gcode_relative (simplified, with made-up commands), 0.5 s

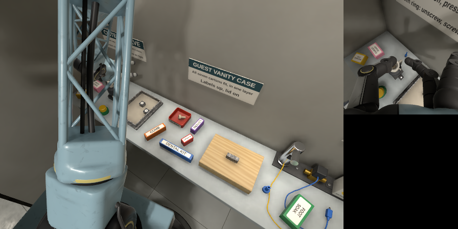R 632 446 185, 63 41 -67, 55 -83 1, 20, tips 0 -23 176, 30 123 158, 0 20 178, -30 124 157. Camera 102 -169 745, 55 29 -78, 41 -91 -5

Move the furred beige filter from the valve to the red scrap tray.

G91 G1 X-2.7 Y-1.4 Z-9.5 A0.0 B0.0 C0.0 S19.6
